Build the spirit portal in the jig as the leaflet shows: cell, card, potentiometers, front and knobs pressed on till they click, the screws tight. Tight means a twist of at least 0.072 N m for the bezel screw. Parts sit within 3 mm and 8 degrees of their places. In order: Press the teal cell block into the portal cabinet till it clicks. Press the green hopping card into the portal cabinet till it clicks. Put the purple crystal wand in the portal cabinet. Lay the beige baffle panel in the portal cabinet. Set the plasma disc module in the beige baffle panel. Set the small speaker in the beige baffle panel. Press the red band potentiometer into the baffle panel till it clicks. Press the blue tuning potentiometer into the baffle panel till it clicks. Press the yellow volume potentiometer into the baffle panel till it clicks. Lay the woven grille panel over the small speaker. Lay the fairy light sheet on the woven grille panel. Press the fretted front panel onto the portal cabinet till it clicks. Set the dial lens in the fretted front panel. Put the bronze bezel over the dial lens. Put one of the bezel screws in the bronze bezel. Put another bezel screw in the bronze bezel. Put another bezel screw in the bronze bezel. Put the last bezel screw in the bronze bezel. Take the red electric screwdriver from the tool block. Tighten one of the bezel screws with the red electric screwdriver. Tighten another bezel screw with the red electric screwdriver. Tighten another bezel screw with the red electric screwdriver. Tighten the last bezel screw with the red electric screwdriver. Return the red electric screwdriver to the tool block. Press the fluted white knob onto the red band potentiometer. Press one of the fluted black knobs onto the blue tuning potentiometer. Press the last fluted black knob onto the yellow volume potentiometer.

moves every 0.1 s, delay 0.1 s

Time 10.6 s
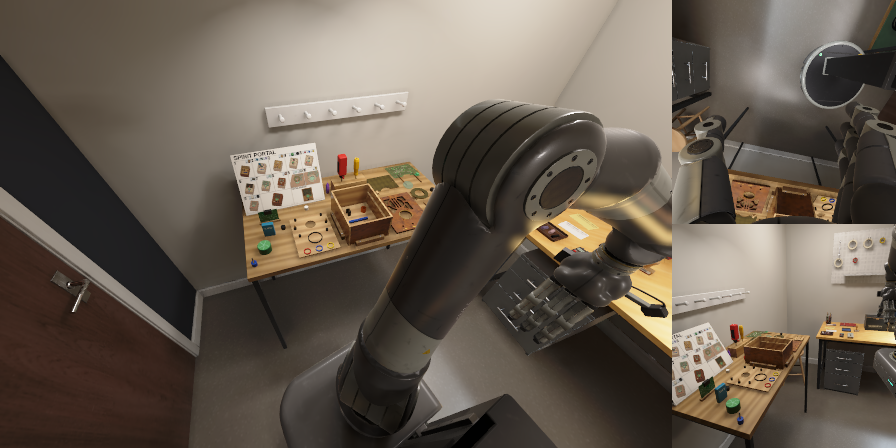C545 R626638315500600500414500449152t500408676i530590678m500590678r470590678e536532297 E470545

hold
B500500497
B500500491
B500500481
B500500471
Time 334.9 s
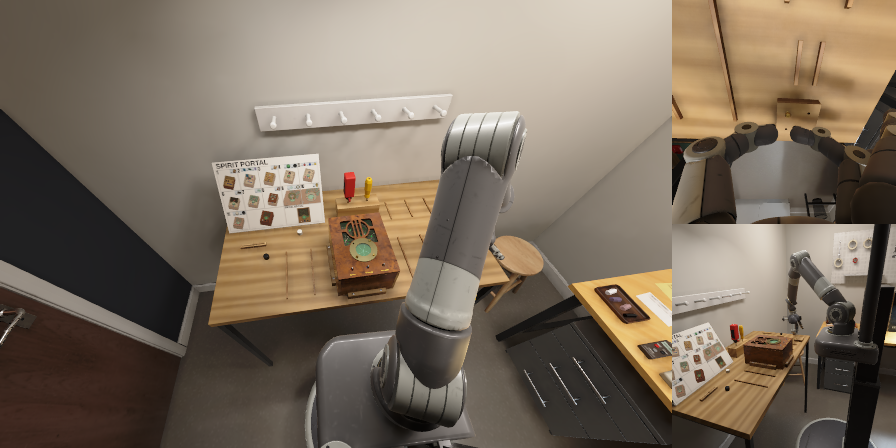C550 R616692364505599487599497516014t500480658i530624657m500518660r470623659e554556331 E495550

R500507500
hold
hold
hold
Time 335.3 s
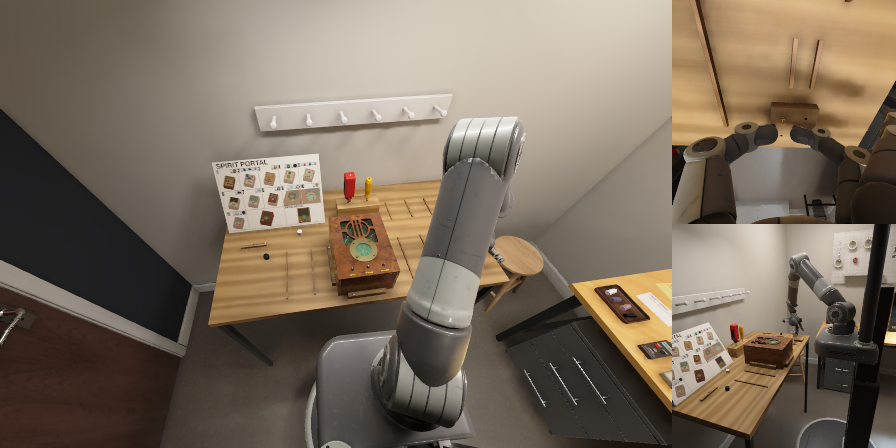C550 R617696364506599488599496516014t500480658i530624657m500518660r470623659e556558332 E495550

R500500500
hold
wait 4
R500505500
R500510500
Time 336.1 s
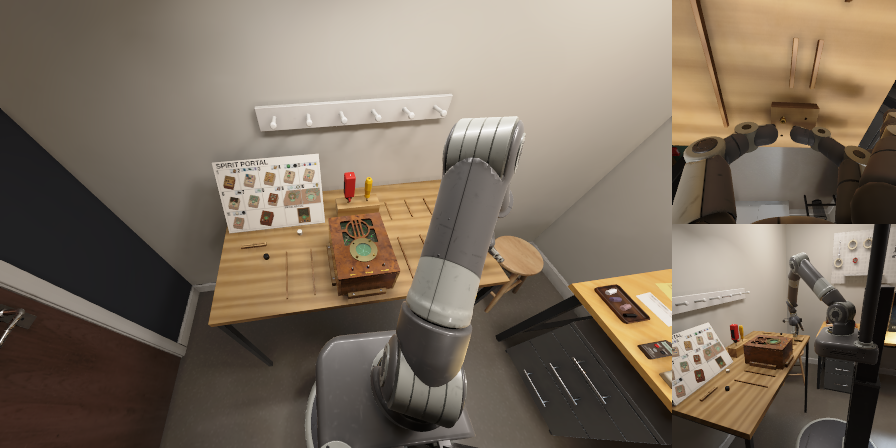C550 R617696364506599488599496516014t500480658i530624657m500518660r470623659e556558332 E495550

R500512500
R501510500
R501505500
hold
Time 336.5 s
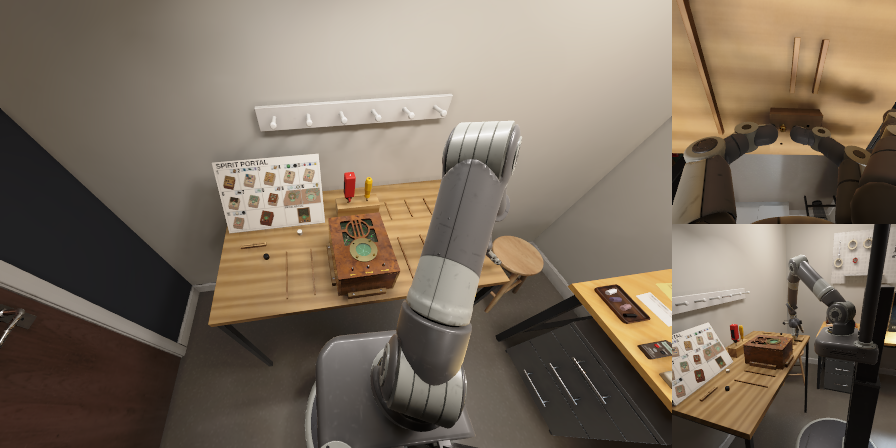C550 R617700364506599488599496516014t500480658i530624657m500518660r470623659e557560334 E495550

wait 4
Rt500505500m500495500r500502498
hold
Rt500505500m500495500
Rt500504500m500494500
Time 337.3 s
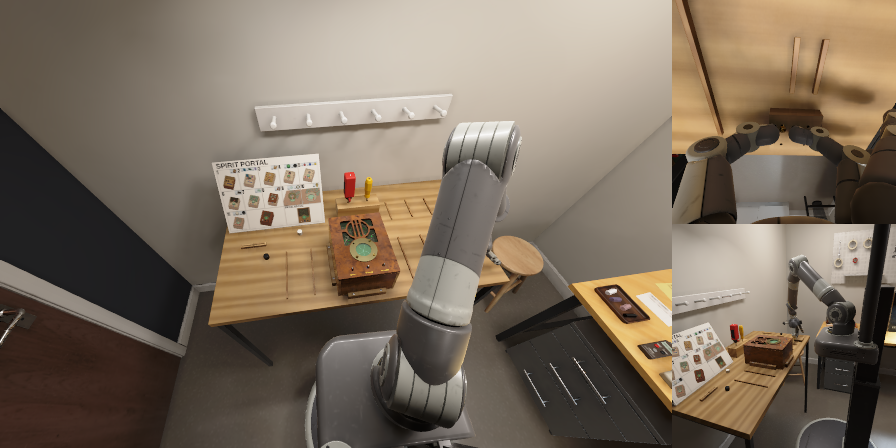C550 R617701364506599488599496516008t500483658i530624657m500515661r470622659e557560334 E495550

Rt500504500m500494500
Rt500504500m500494500
Rt500500499m500498499
R500501500t500501498i500497503m500496497r500501499
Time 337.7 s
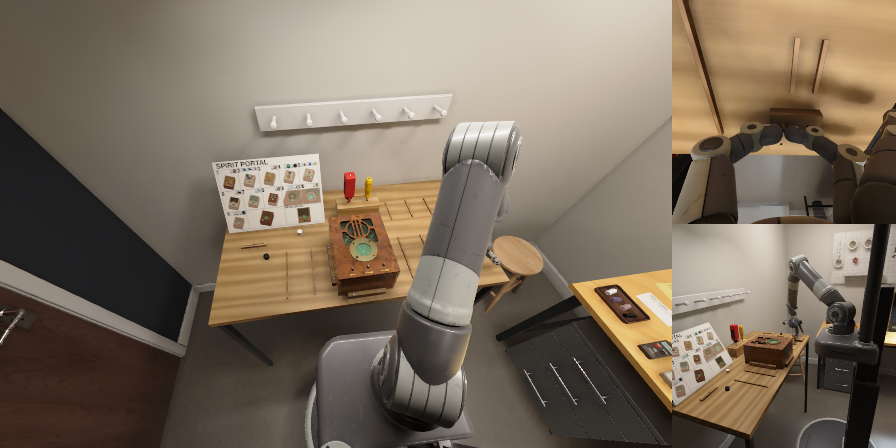C550 R617700365506599488599496516001t500486659i530624657m500510661r470622659e557560334 E495550

Rt500502497i500493506m500494495r500497503
Rt500504498m500494497r500494505
Rt500504498i500492506r500493506
Ri500503497r500501499
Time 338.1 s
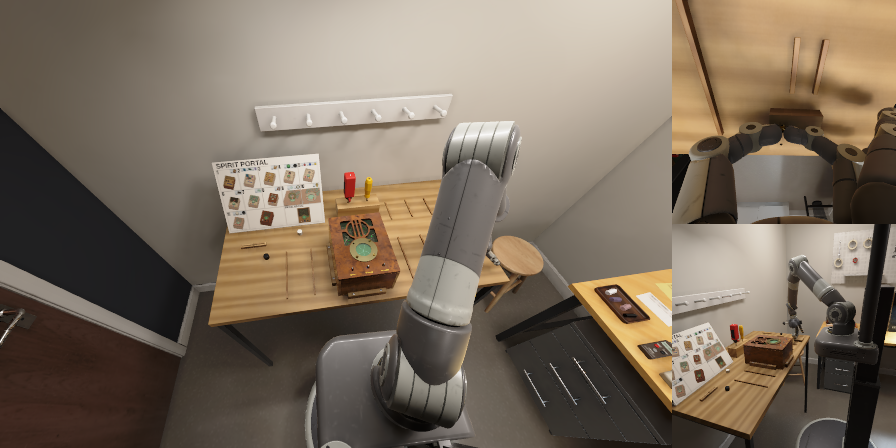C550 R617701365506599488599496516001t500485658i530619662m500510660r470619662e557560334 E495550

Ri500504497r500501499
Ri500504497r500501499
Ri500504497r500502499
Ri500501499r500502499
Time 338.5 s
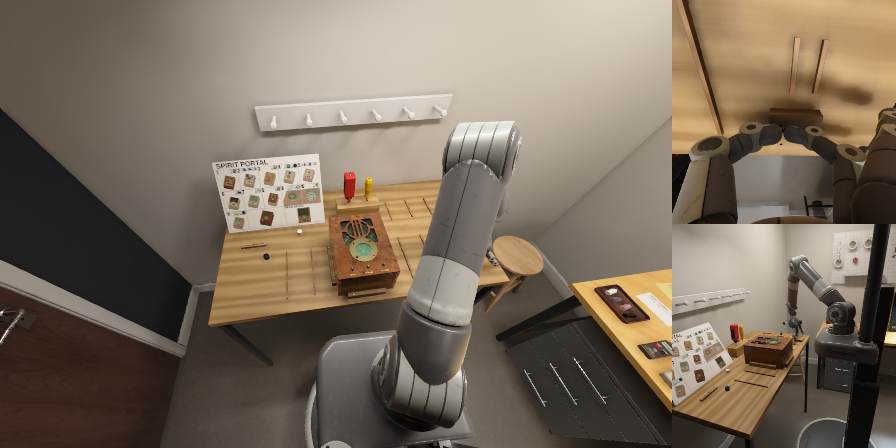C550 R617701365506599488599496516001t500485658i530622660m500510661r470615665e557560334 E495550

Rr500501499
hold
hold
hold
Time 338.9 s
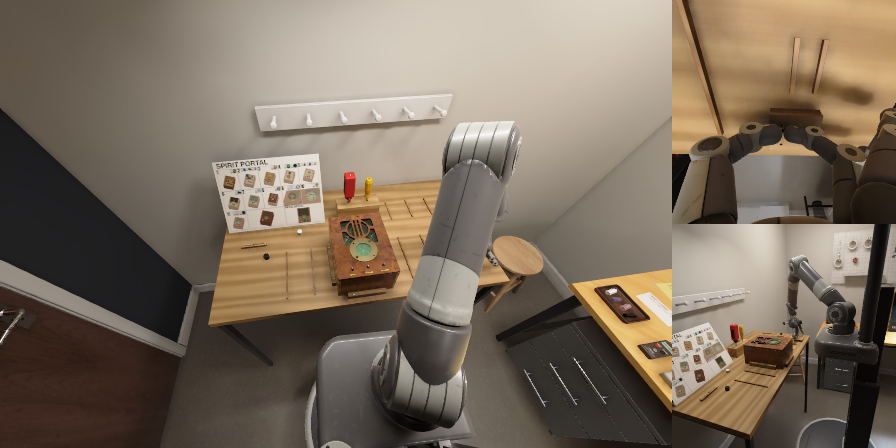C550 R617701365506599488599496516001t500485658i530622659m500510661r470614666e557560334 E495550

hold
Ri500503498r500502499
hold
hold
Ri500501499
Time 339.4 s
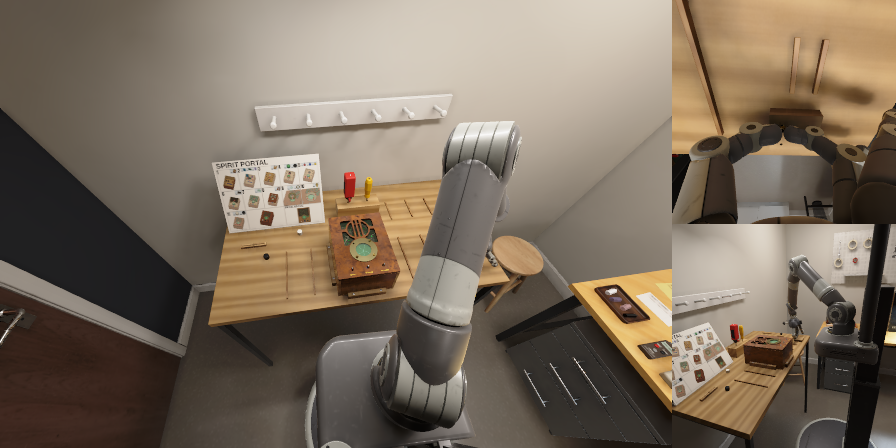C550 R617701365506599488599496516001t500485658i530625657m500510661r470613667e557560334 E495550

Rr500501499
Rr500501499
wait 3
R500494500
R499488500
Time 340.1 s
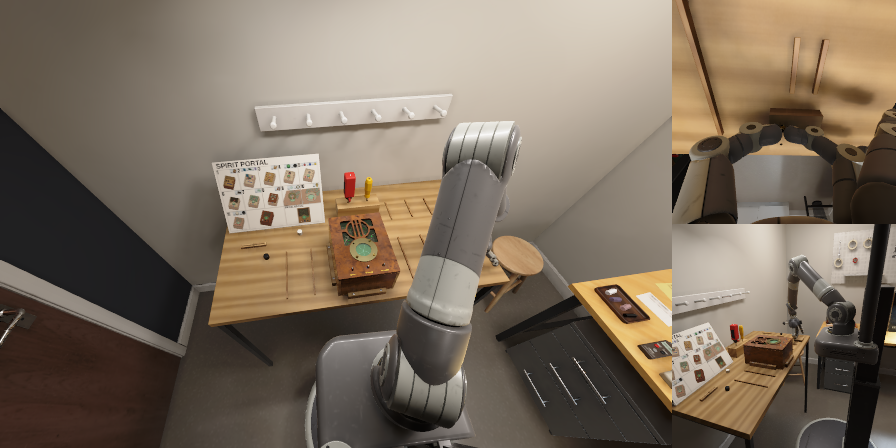C550 R617701365506599488599496516001t500485658i530624657m500510661r470614665e557560334 E495550

R499481500
R497477500
R488474500
R477472501
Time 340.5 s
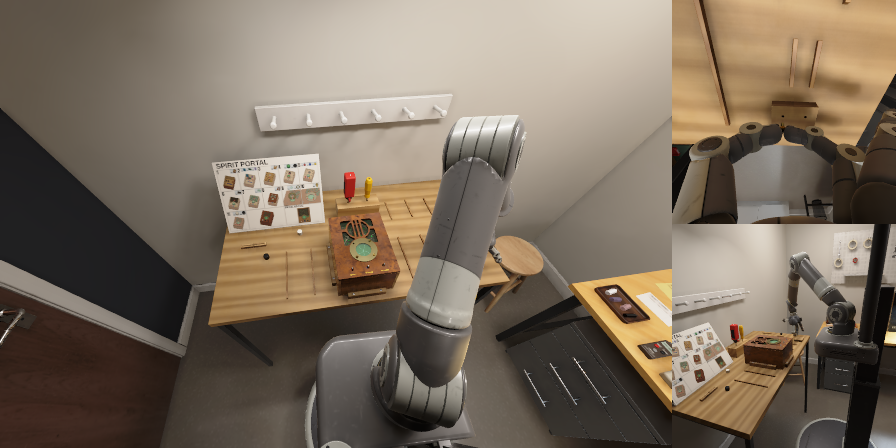C550 R617693364506599488599496516001t500485658i530624657m500510661r470615665e555556331 E495550

R465474501
R457477502
R450480502499500501500
R446481502
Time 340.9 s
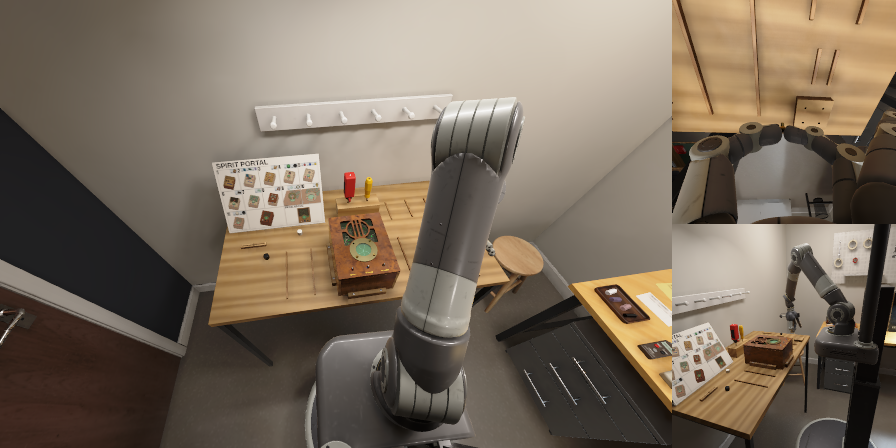C550 R603682365506599488599496516001t500485658i530624657m500510661r470615665e544547324 E495550

R443482502
R443483502
R443485502
R443486502
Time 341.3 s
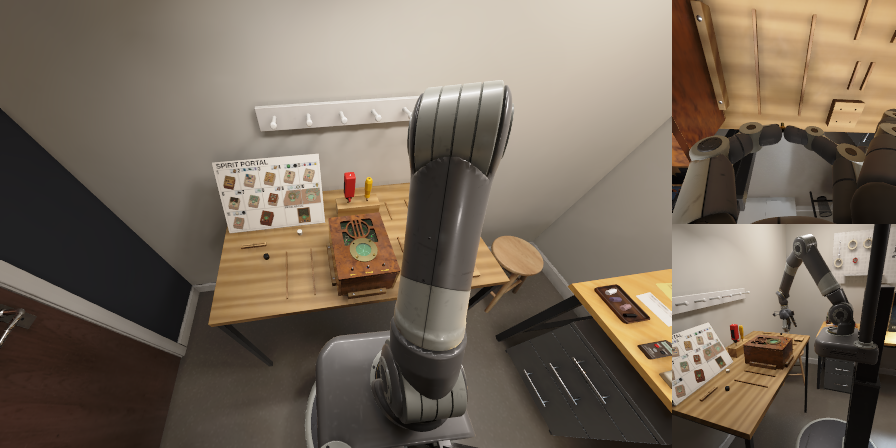C550 R578673366506599488599496516001t500485658i530624657m500510661r470615665e532539314 E495550

R442487502
R442487502
R443489502
R444490502
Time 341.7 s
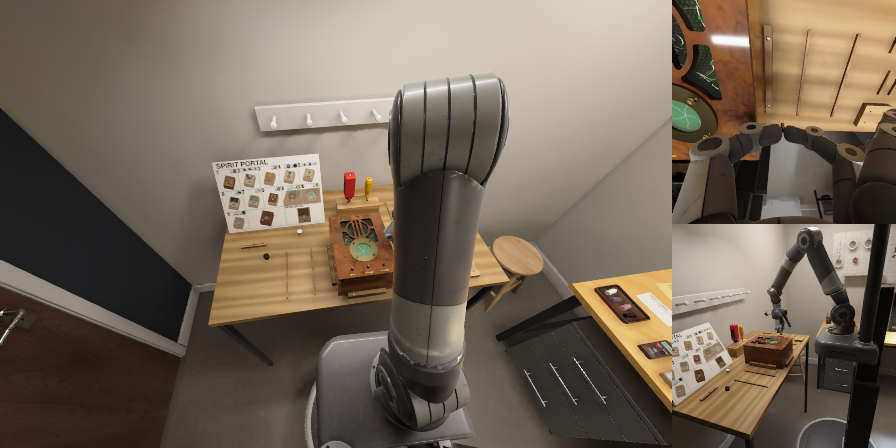C550 R553667366506599488599496516001t500485658i530624657m500510661r470615665e523534304 E495550

R445492502
R448493502
R454496501
R460499501
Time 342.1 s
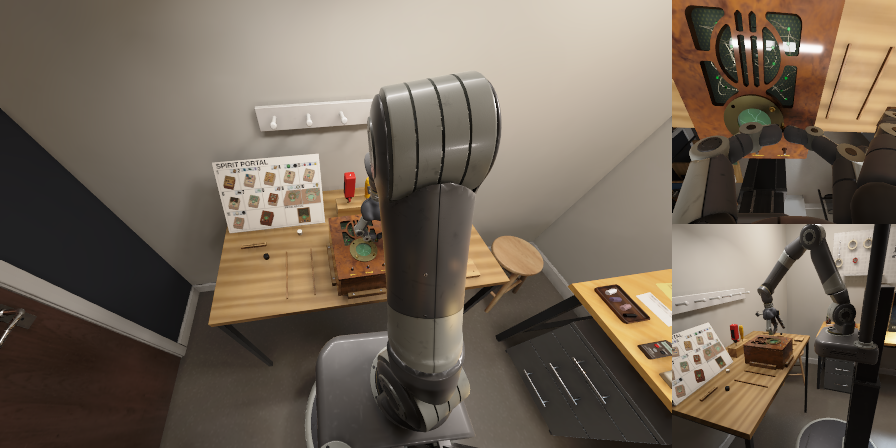C550 R528664367506599488599496516001t500485658i530624657m500510661r470615665e517533299 E495550

R468503501
R476507501
R486510501
R495511500
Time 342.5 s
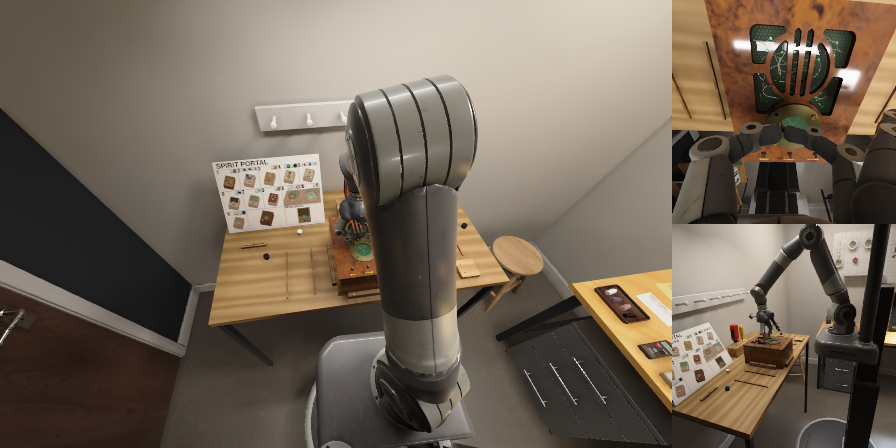C550 R514665367506599487599496516001t500485658i530624657m500510661r470615665e513534299 E495550

R499507500
hold
hold
hold
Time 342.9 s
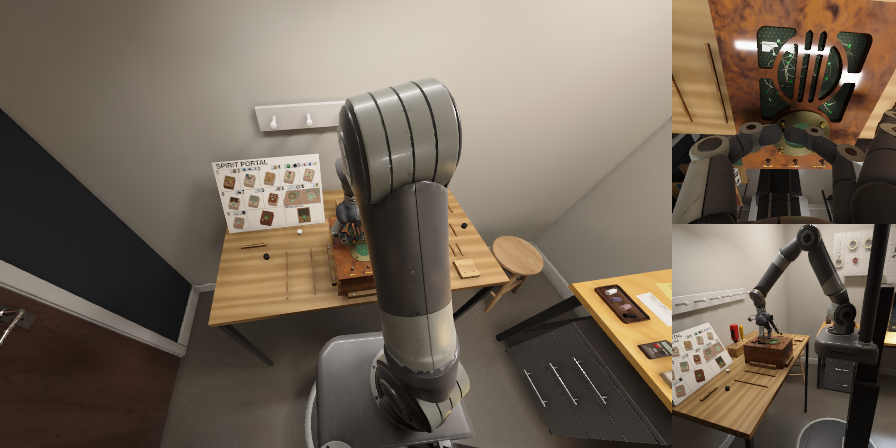C550 R512668367505599487599497516001t500485658i530624657m500510661r470615665e511535301 E495550

hold
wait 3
R500500500501500498500
R500500500501500496500
R499501500
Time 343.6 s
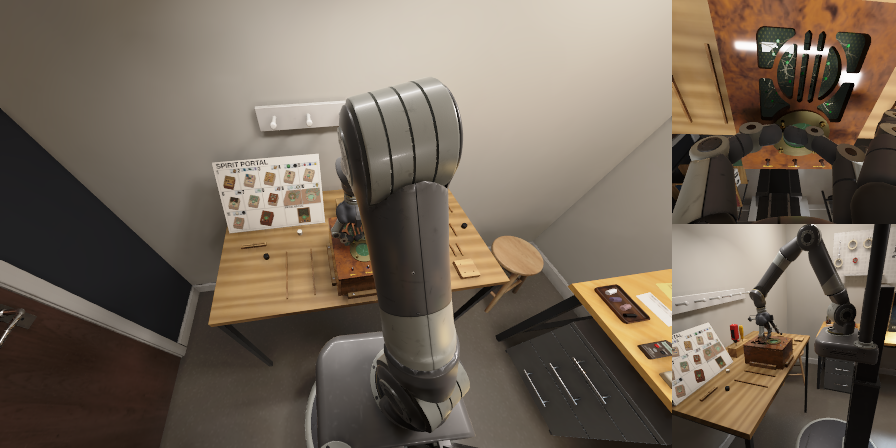C550 R512668367506599488599496516001t500485658i530624657m500510661r470615665e511535301 E495550

R500503500500500499500
R501504500
R500504499
R500504500
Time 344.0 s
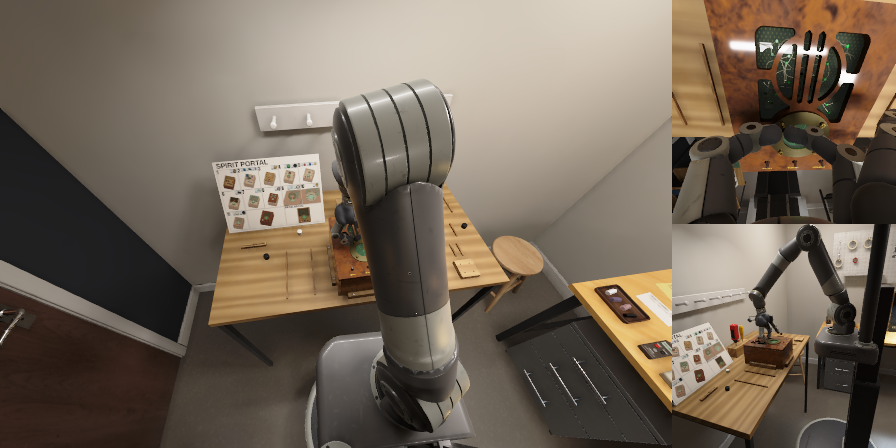C550 R512669367509599488598493516001t500485658i530624657m500510661r470615665e510535301 E495550

R500504500
R500504500
R500503500
hold
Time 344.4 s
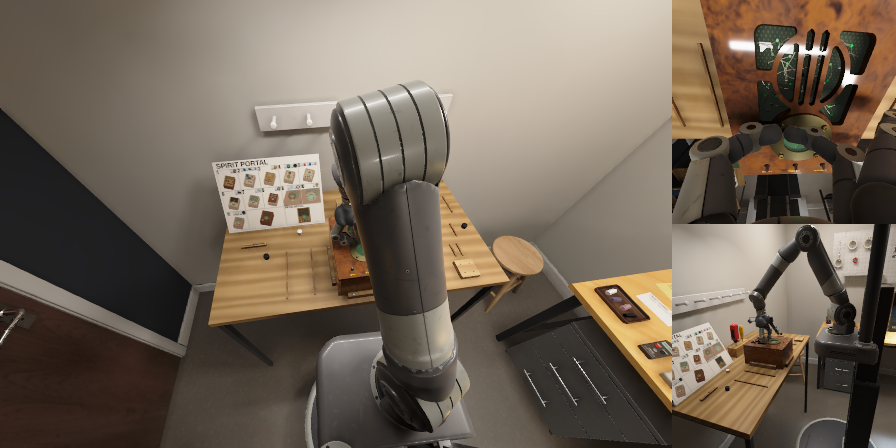C550 R512671367509599488598493516001t500485658i530624657m500510661r470615665e509536302 E495550

R500500500
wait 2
Rt500502499i500501499m500497498r500502499
Rt500499500i500501500m500499500r500501500
Rt500498500m500502500r500499500
Rt500497500m500503500
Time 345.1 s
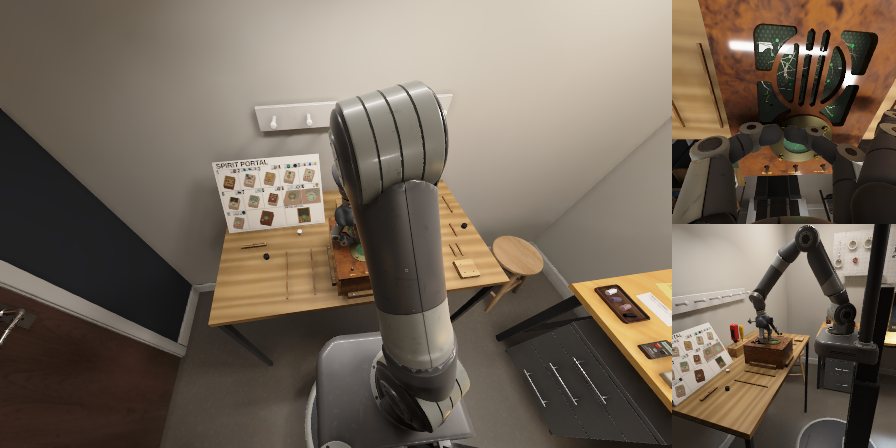C550 R512671367509599488598493516001t500486658i530624658m500510661r470616664e509536302 E495550

Rt500495500i500501499m500505500
Rm500507500r500504497
Ri500502498m500505499
Rr500515488
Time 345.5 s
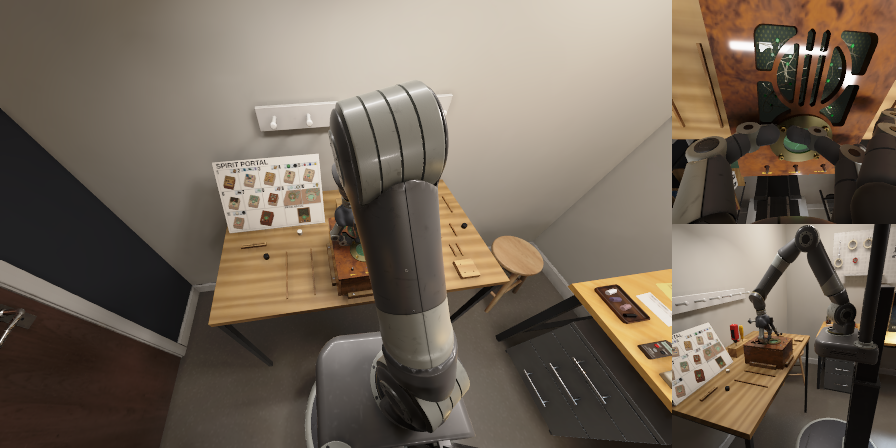C550 R512671367509599488598493516009t500482658i530622659m500514661r470609669e509536302 E495550

hold
Ri500503497r500510491
R500497500r500505496
R500491500r500505496
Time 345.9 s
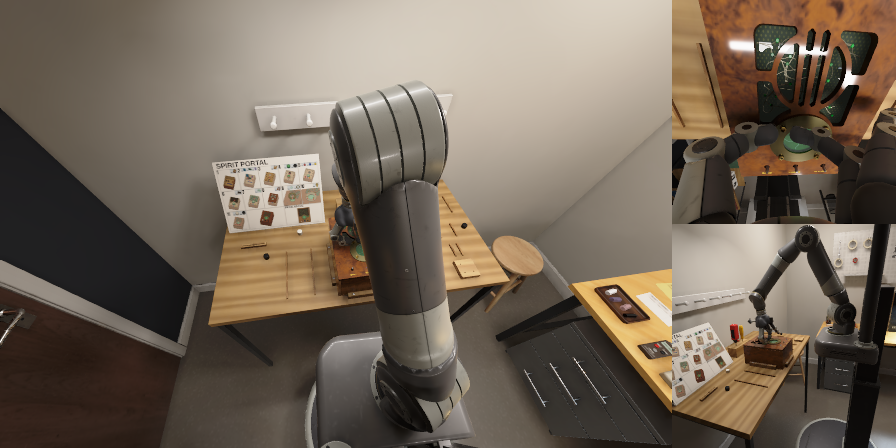C550 R512671367509599488598493516013t500481658i530622659m500517660r470620661e509536302 E495550

R500486500i500504496r500503497
R500484500r500504496
R500487500r500502498
R500494500
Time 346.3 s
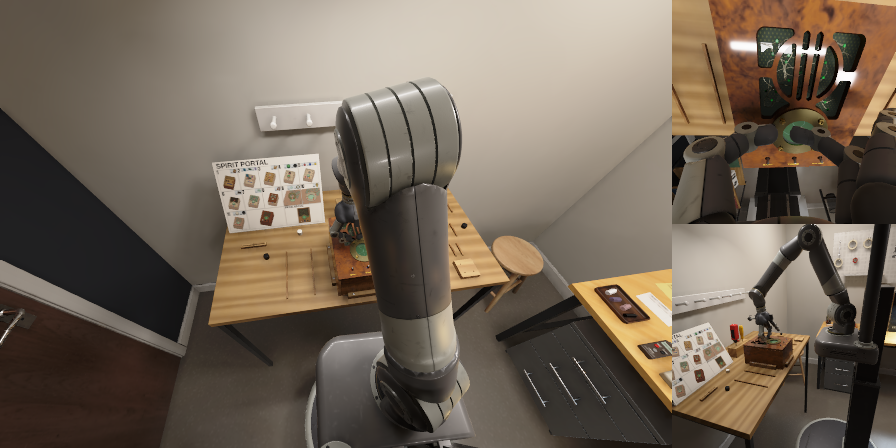C550 R512666367509599489598493516014t500480658i530622659m500517660r470623659e511534299 E495550

hold
R500500500
hold
hold
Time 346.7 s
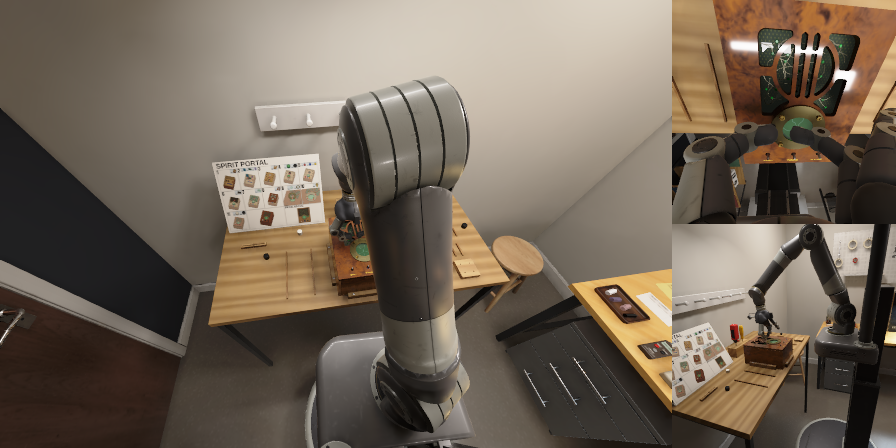C550 R512664367509599488598493516014t500480658i530622659m500517660r470625657e511534298 E495550

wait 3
Rt500497503i500502498m500503503r500498502
Rt500482514i500494504m500518513r500490507
Rt500459521i500482512m500545520r500479515
Rt500441517i500474515m500560516r500471518
Rt500445507i500482510m500554505r500475514
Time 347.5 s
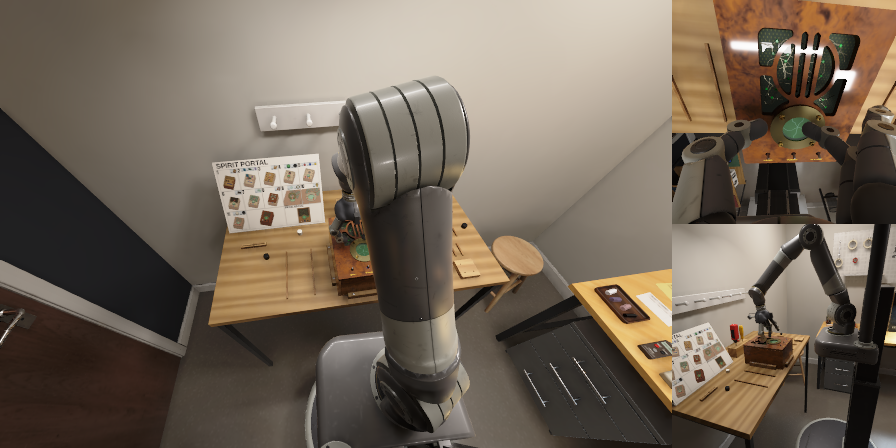C550 R512664367509599488598493516065t500457675i530608670m500545678r470612667e511534298 E495550

Rt500460497
Rt500479495i500494502m500515497
hold
hold
